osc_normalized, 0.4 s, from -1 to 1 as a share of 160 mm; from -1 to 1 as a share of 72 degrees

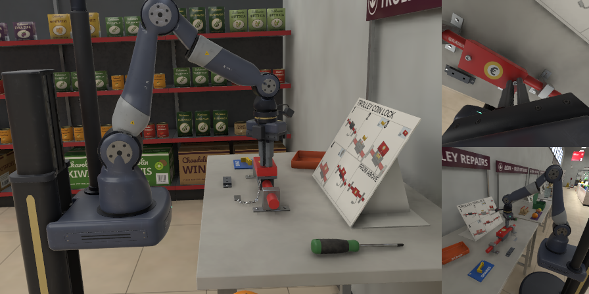R 465 53 109, 0 0 -100, 72 -69 0, 10. Base. Camera 317 -1100 432, 1 97 -23, 100 -2 -4

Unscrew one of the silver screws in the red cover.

[0.003, 0.004, 0.000, 0.002, -0.007, 0.667, 1.00, 0.000, 0.000, 0.000]
